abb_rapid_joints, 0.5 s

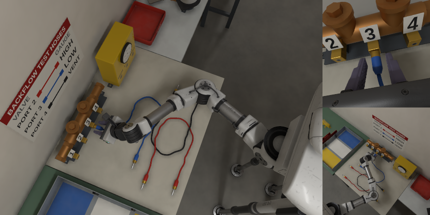R joints 26 82 -82 95 -142 75 64, 916 206 81, 77 8 -64, 10 -99 0, 36. Torso joints 621. Camera 527 421 1279, 15 -33 -93, -89 -46 3
MoveAbsJ [26.3,81.8,-82.0,94.8,-142.2,74.5,64.4], vmax, fine, tool0;
g_MoveTo 36.1;
Set_torso [620.7];

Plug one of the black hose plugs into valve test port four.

MoveAbsJ [27.0,84.2,-79.9,100.7,-142.4,86.7,72.8], vmax, fine, tool0;
